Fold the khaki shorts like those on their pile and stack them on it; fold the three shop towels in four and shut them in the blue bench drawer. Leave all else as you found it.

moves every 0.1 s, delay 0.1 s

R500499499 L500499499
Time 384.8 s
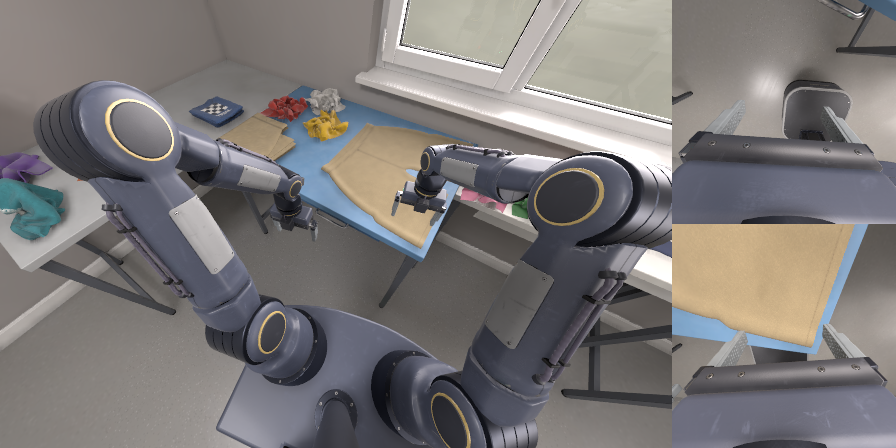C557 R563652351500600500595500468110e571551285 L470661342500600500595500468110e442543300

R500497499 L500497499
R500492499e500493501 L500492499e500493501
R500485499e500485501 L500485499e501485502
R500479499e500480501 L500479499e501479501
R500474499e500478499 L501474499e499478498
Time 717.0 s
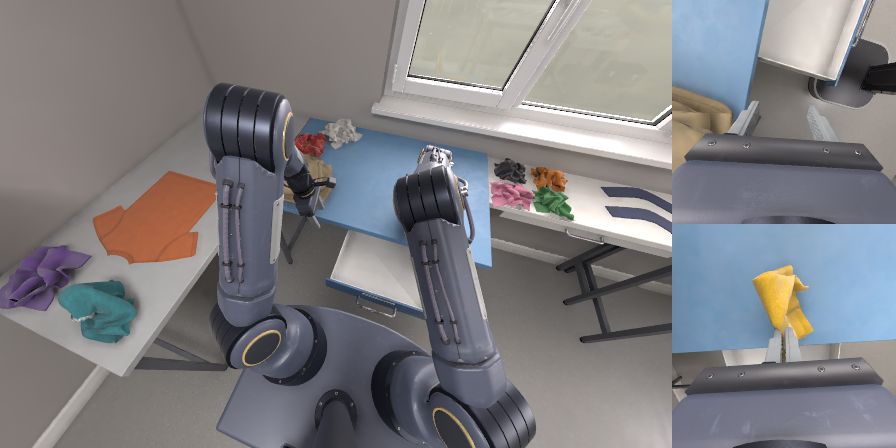C557 R570665378506599516595500468003e537574304 L488664360525597496485500401070e475548311

hold
hold
hold
hold
hold
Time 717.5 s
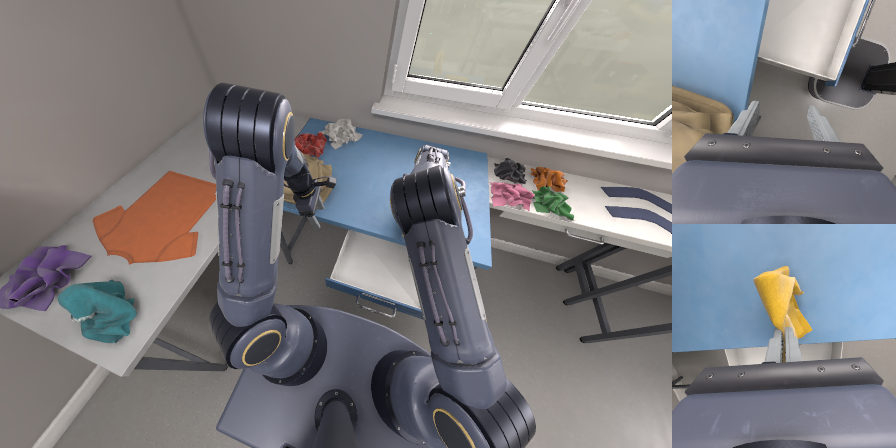C557 R570666378505599516595500468003e537574304 L488664360525597496485500401070e475548311

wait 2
R495488497499500500500 L494497501500500499500
R489478495498500501500 L487494503500500498500
R485475493497500501500 L484492504500500497500e490500503
R485476492497500501500 L485492504500500497500e491501503
R486479492497500501500 L486494504500500497500
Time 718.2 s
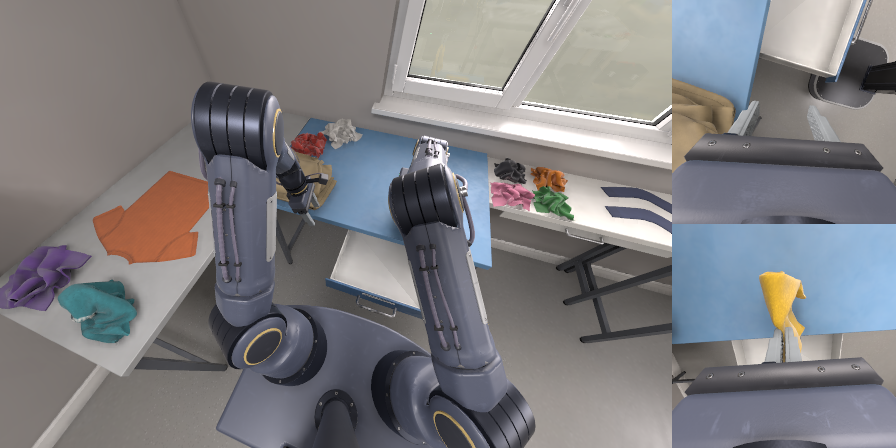C557 R564656376504599512595500468003e534570300 L482662362529596496485500401070e471548312

R486482491497500501500 L487494503499500497500
R485487490497500501500 L487494503499500497500
R484492489498500501500 L489494503500500497500
R484496488498500501500 L490494502500500496500
R483498487498500501500e488498493 L490495502500500496500
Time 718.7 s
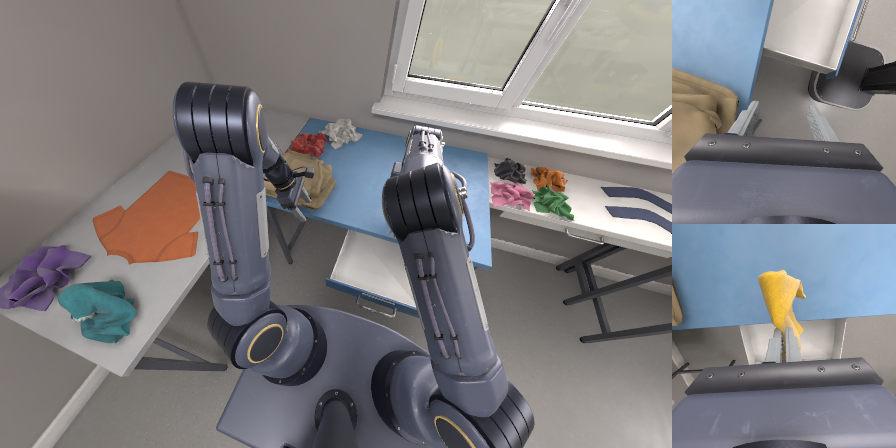C557 R557650371503600508595500468003e531567296 L476659364534594495485500401070e466548313

R483499486498500501500 L490495502500501496500
R482500485498500501500 L491495502499502496500
R483500484498500501500 L492495502499502496500
R482500482498500501500 L492496502499502496500
R482500481498500501500 L492496502499502496500
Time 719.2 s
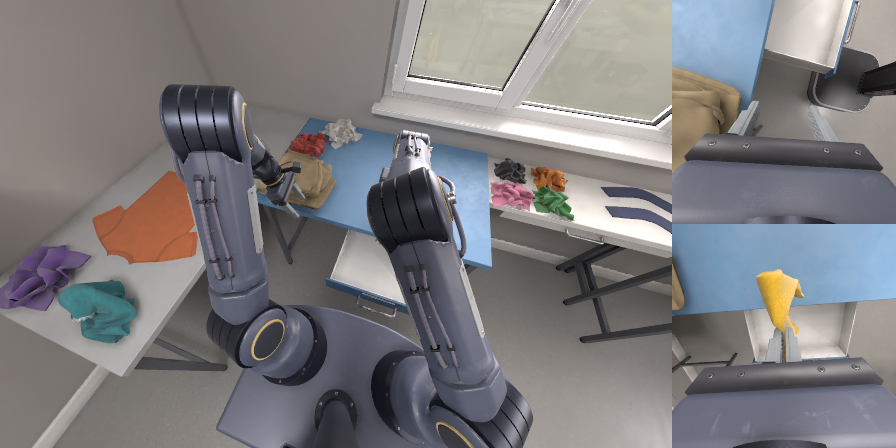C557 R546651363501600504595500468003e525563290 L470657366542591492482500402070e460549316

R480501480 L492496502499503495500
R480502479498500500500 L493495501499503495500
R480502478498500500500e485497486 L493496501499503495500
R479503477e485497485 L494496501499503494500
R478504476499500501500e487496484 L494497501499504494500
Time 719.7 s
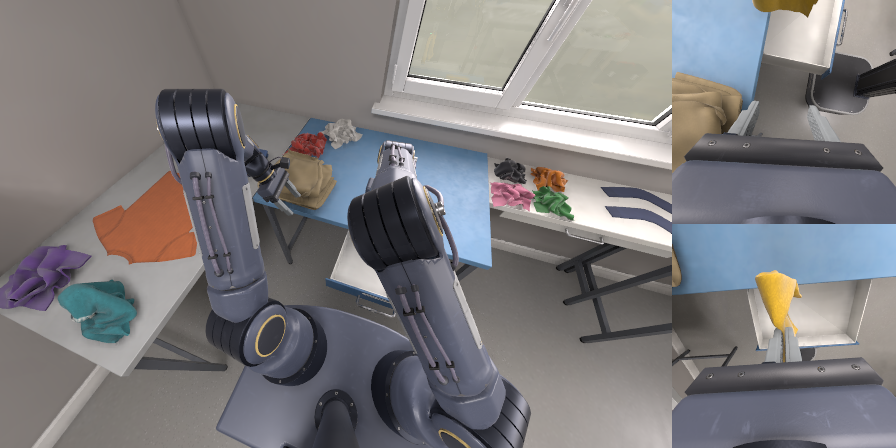C557 R535652352501600502595499468003e517560282 L466655368550586488477500403070e455552319

R478504475499500501500e488496484 L495497500499504495500
R480505476499500501500 L496497500499504495500
R488503485
R496501494 L500499499500501498500
hold
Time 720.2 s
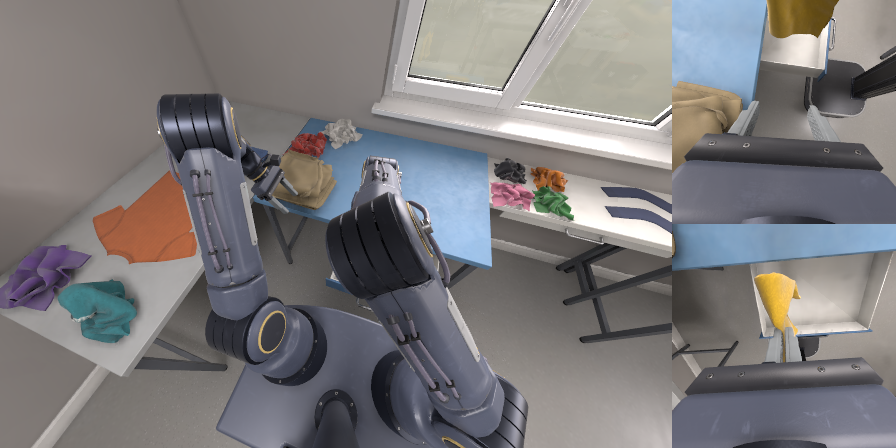C557 R527654344500600500595500468003e513558275 L464654368555582484471500404070e453555322

L501499499500500500500
hold
L500499499
hold
hold
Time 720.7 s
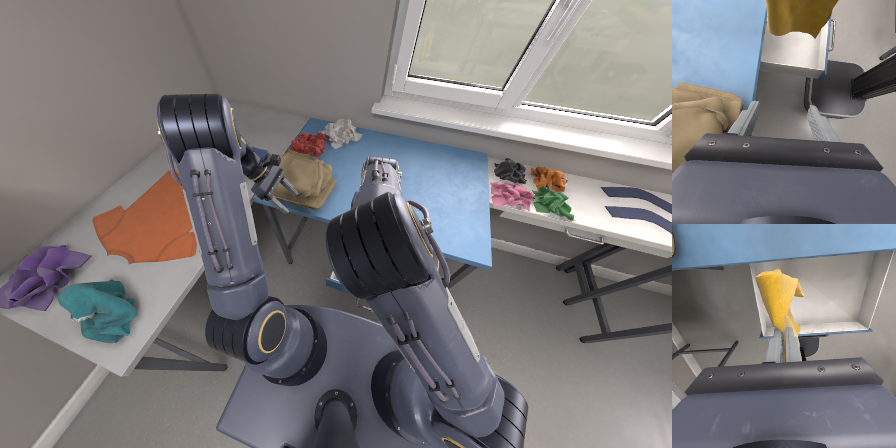C557 R527654344500600500595500468003e513558276 L464654368555582484471500404070e453555322

hold
R501499498
hold
hold
hold
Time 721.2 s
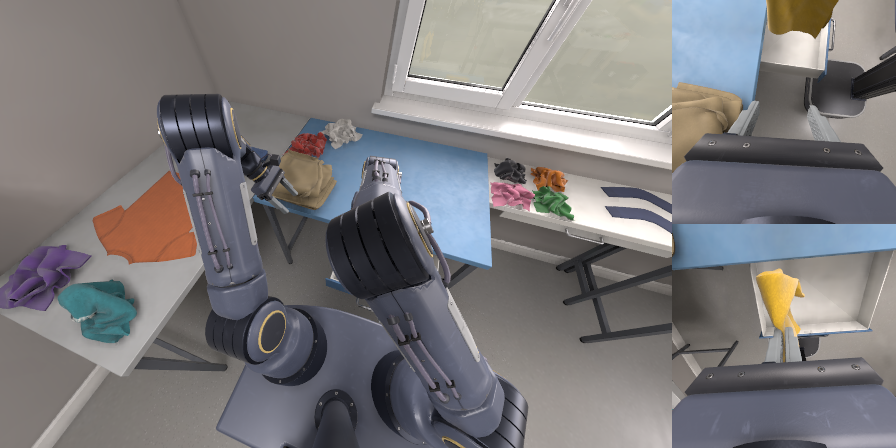C557 R527654343500600500595500468003e513558275 L464654368555582484471500404070e453555322

hold
hold
hold
hold
hold
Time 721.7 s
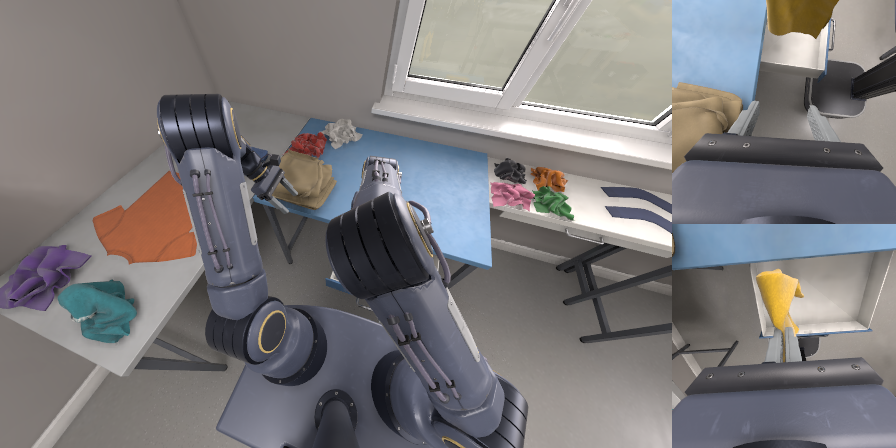C557 R527654343500600500595500468003e513558275 L464654368555582484471500404070e453555322

hold
hold
hold
hold
hold
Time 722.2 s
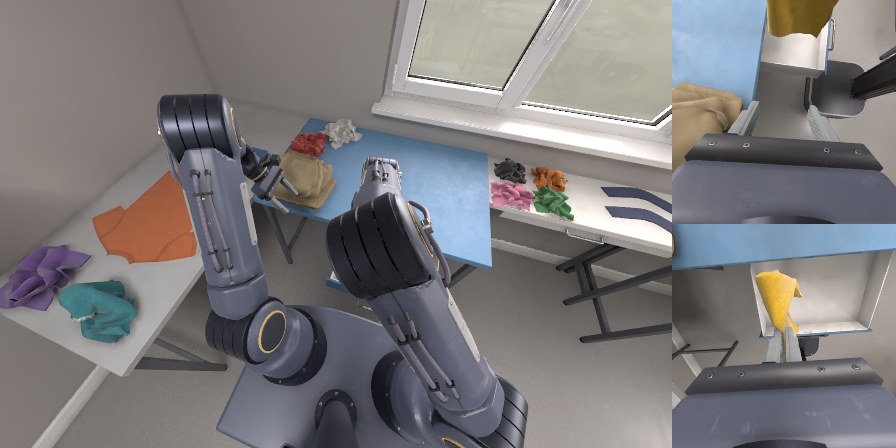C557 R527654343500600500595500468003e513558275 L464654368555582484471500404070e453555322

hold
hold
hold
hold
hold
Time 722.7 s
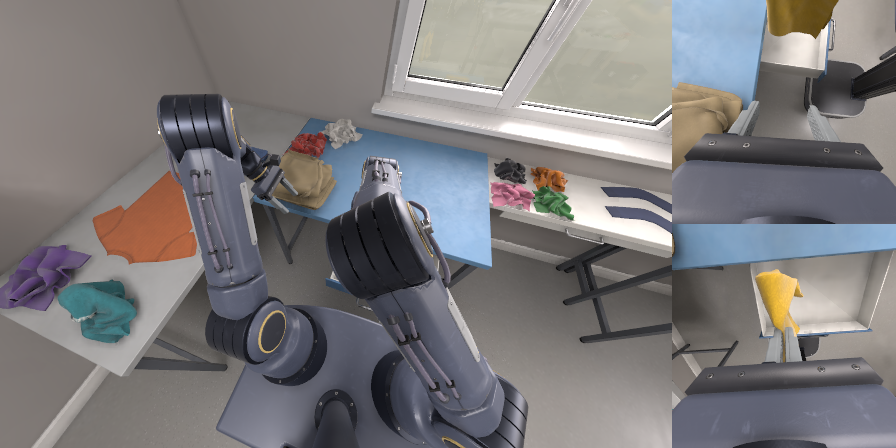C557 R527654343500600500595500468003e513558275 L464654368555582484471500404070e453555322

hold
hold
hold
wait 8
R501498499500492500500 L503500499500500498500
R502496498500485500500 L506501499499501496500
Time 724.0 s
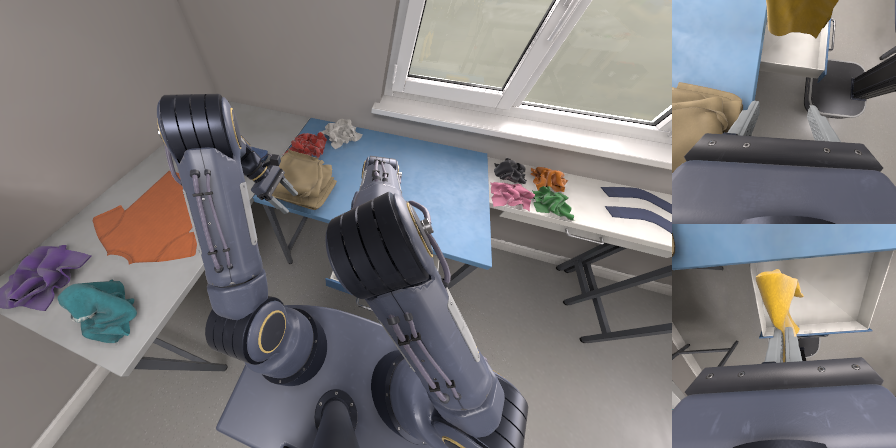C557 R527654343500600500595500469003e513558275 L464654368556581484471500404070e453555322

R503495498500482500500 L507502500498501496500
R503495498500482500500 L507502500498501496500
R503496498500482500500 L507502499499501495500
R503496498500482500500e506496500 L506502499499501495500
R503496498500482500500 L506502500499502496500
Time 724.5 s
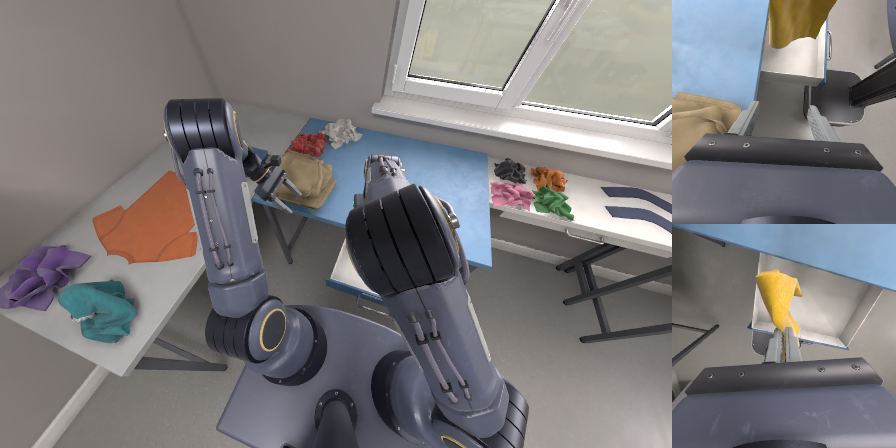C557 R528652343500600500600500505003e518555275 L468656369563575480469500405070e451559326

R503495498500482500500 L507502500499502496500
R503495498500482500500 L507501499498501495500e502509508
R504496497500482500500 L506501499498501495500
R503496498500483500500 L506502500499501496500
R503495498500482500500 L507502500499501496500
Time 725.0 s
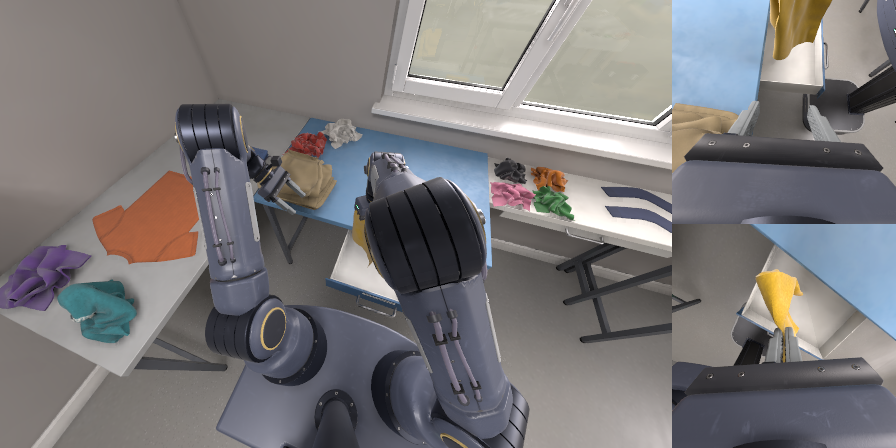C557 R530650342500600500593500538003e523552275 L471657369568569476467500406070e452563329

R503495498500482500500 L507502500499501495500
R503496498500482500500 L506501500498501495500
R503496498500482500500e507496500 L506502499498501495500
R503496498500482500500e506496500 L506502499499501496500
R503495497500482500500e508496499 L507502500499502496500
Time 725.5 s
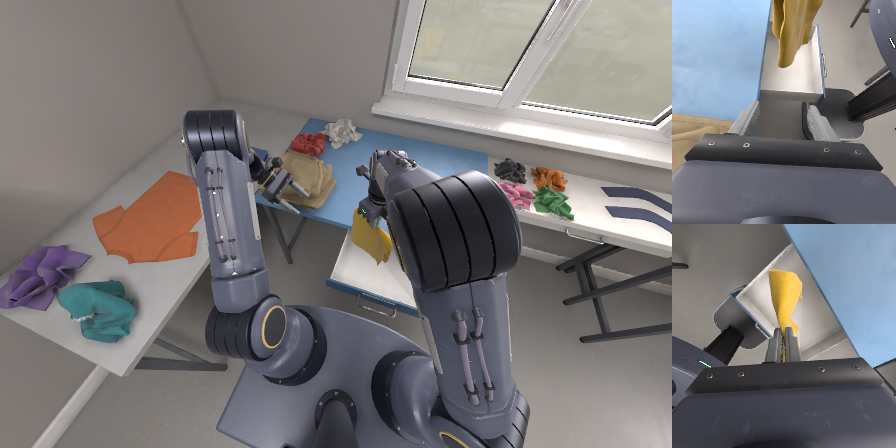C557 R531648342500600500575500566003e528549275 L474659370573563473465500406070e450567333

R503495497500482500500e509497499 L507502500498502495500
R503496498500482500500e509497500 L507502500498501495500
R504496498500482500500e509497501 L506501500499501496500
R503496498500482500500 L507501499499501496500
R503495498500482500500 L507502499498501495500
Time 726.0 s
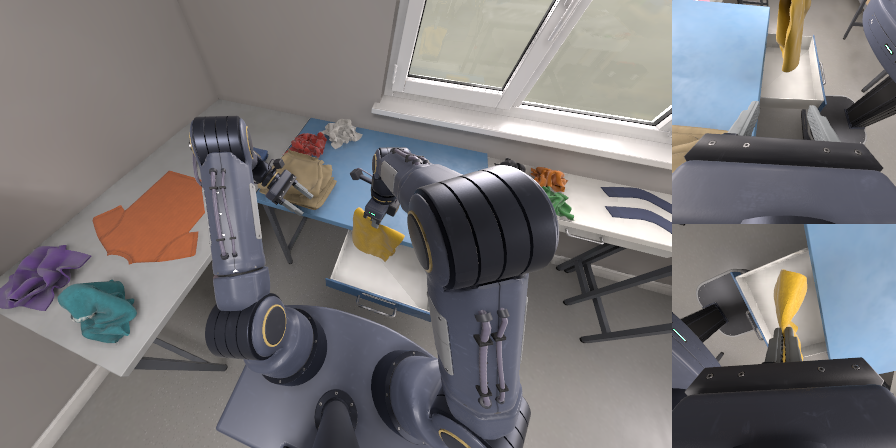C557 R532646342500600500552500586003e532548274 L477660370577556469462500407070e450571336

R503495498500483501500 L506502500498501495500
R503496498500482501500 L506502500498501496500
R503496498501482500500 L507502499498501496500
R503496498501483500500 L506501499498501496500
R502497498500490500500 L503500499499501497500
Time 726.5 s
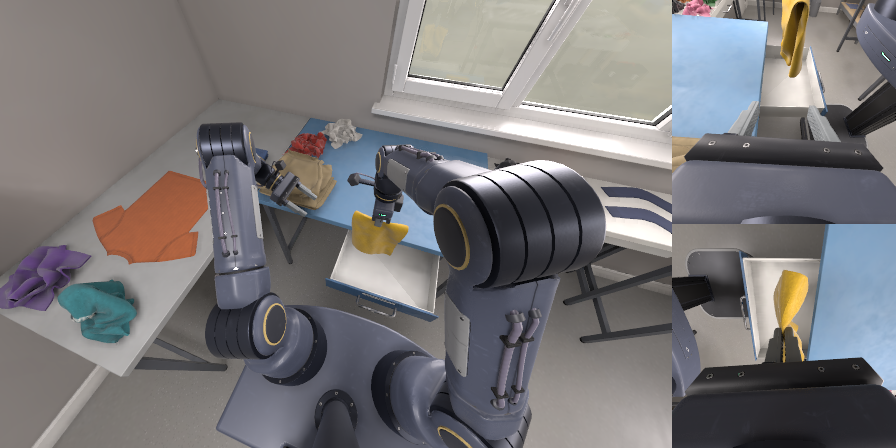C557 R534644341500600500518500598003e539545273 L480662371581548465460500408070e449577339

L502500499
hold
hold
hold
hold
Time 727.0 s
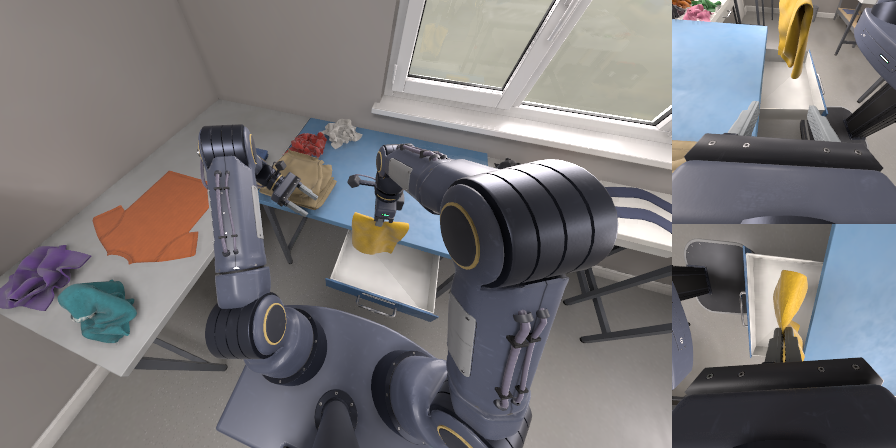C557 R534644341500600500515500599003e539545274 L481662371581546464460500408070e449578339

hold
R501500498 L501498499
hold
hold
R501499499
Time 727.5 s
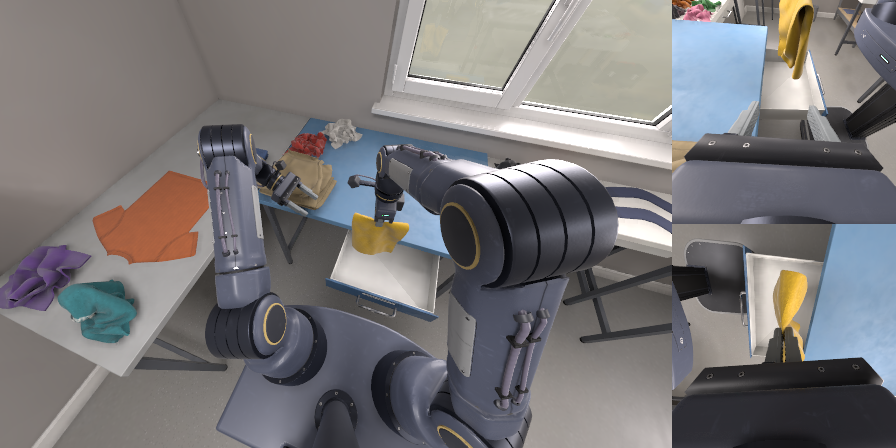C557 R534644341500600500515500599003e539545273 L481662371581547465460500408070e449577339

hold
hold
hold
hold
hold
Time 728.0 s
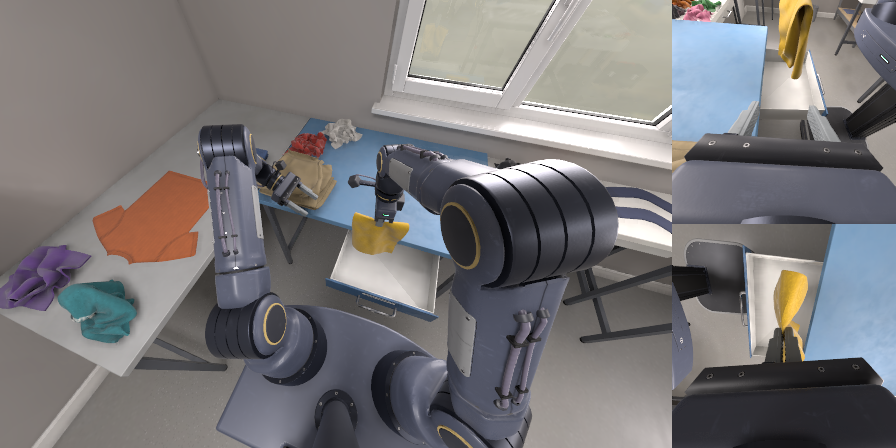C557 R534644341500600500515500599003e539545274 L481662371581546465460500408070e449577339

hold
hold
hold
hold
L517494486499498498507
L533489473498495495514
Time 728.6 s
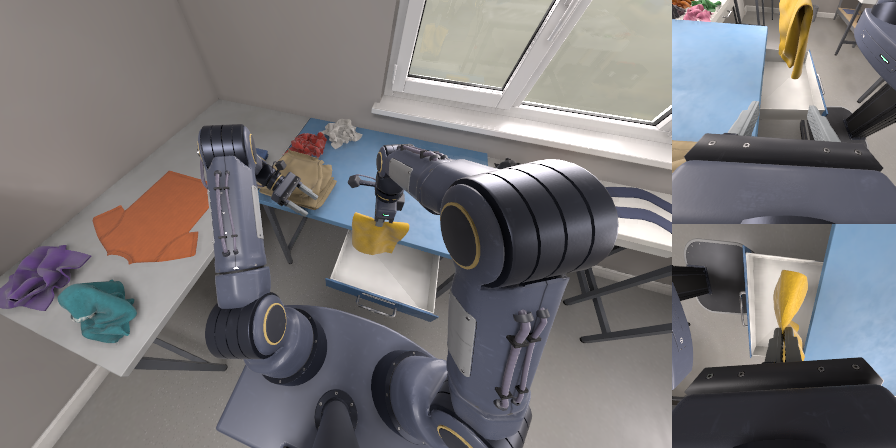C557 R534644341500600500515500599003e539545273 L483661369582545465461500408070e449576338

L538488468499495495500e509478487
L537489471499496495520e510482489
L535492476499497496500e509487492
L535494479499498497500
L534497483
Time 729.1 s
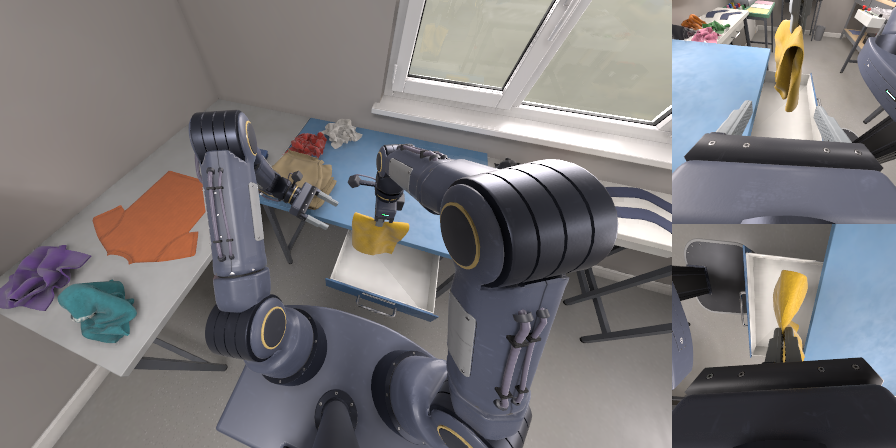C557 R534644341500600500515500599003e539545274 L503656355588537470468500405090e454566333

L534498486
L531499487
L530499488500500500497
L528500489e515498499
L527500490500500500495
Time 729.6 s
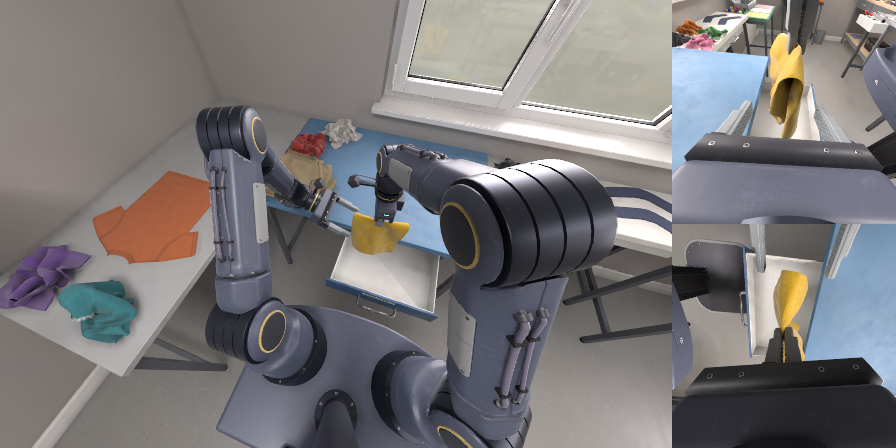C557 R534644341500600500515500599003e539545274 L518656349588537470468500405090e458564332

L526500490
L522500491
L514500494
L505500497
hold
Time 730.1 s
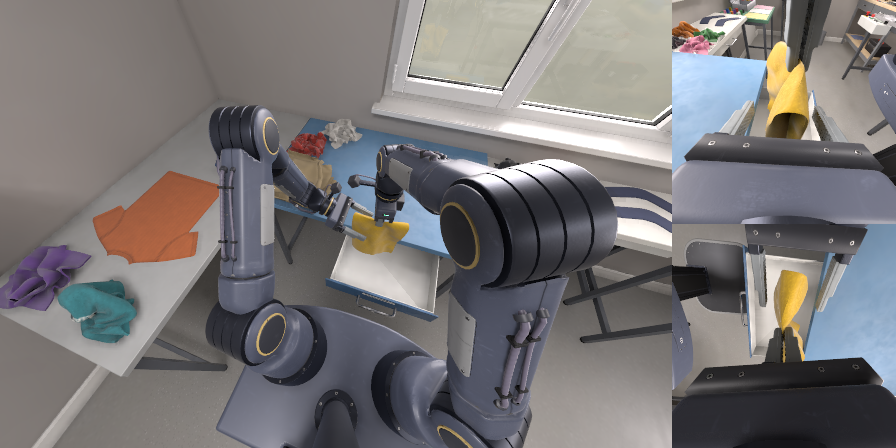C557 R534644341500600500515500599003e539545274 L528657346588537470468500405085e464564331

hold
hold
hold
L500499499500500500482
hold
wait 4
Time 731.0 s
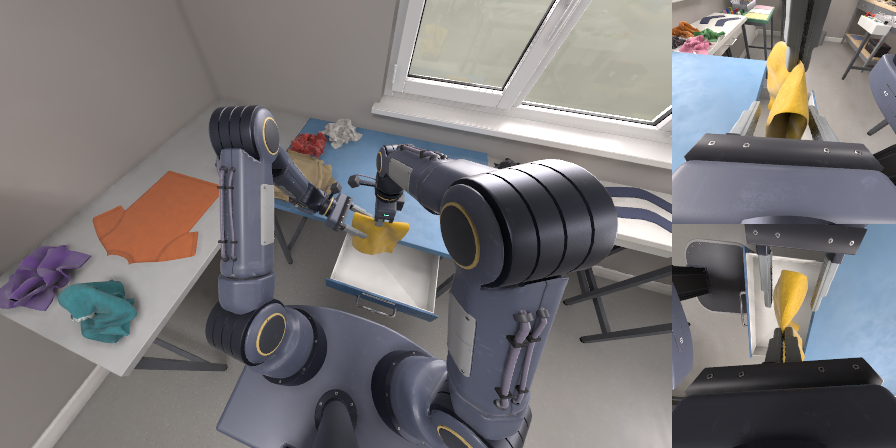C557 R534644341500600500515500599003e539545274 L528657346588537470468500405067e463564331

L501500498500500501482
hold
L500500498
hold
hold
L500499499500500500482
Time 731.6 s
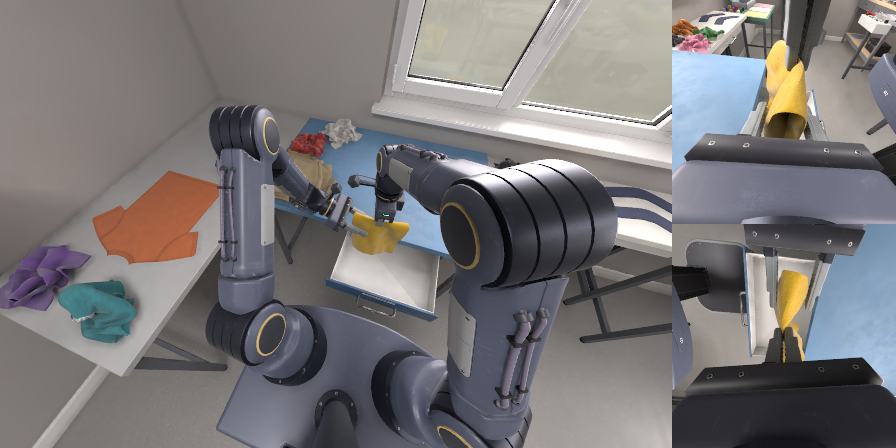C557 R534644341500600500515500599003e539545274 L528657345588538470468500405049e464564331

hold
L500500499
hold
hold
hold
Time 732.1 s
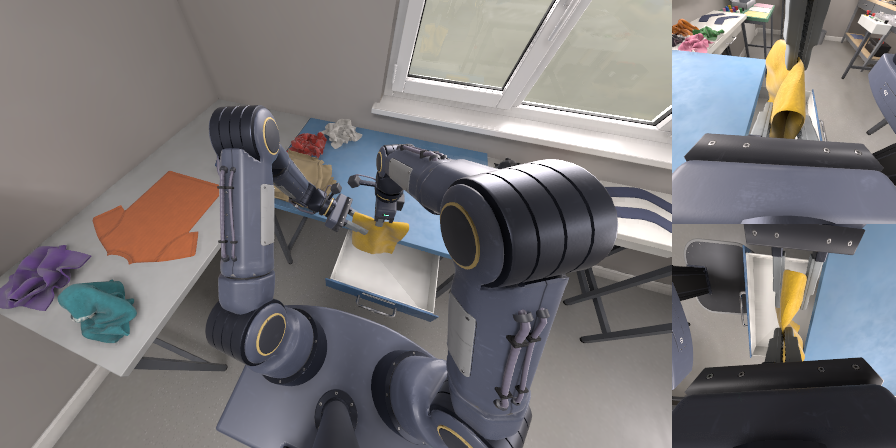C557 R534644341500600500515500599003e539545274 L528657345588537470468500405031e464564331

hold
hold
hold
hold
hold
